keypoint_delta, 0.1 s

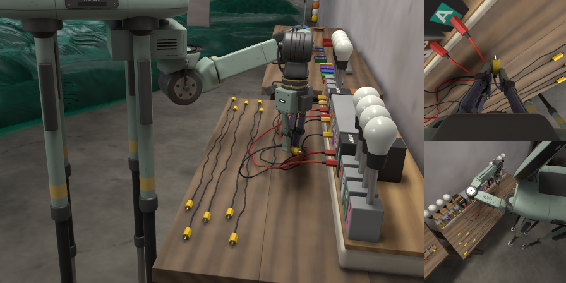R 207 459 1149, 0 100 -1, -75 0 -66, 14. Base. Camera 588, 1 37 93, 100 -2 0

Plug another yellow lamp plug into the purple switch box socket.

R515499541487500496512500509 B500500500
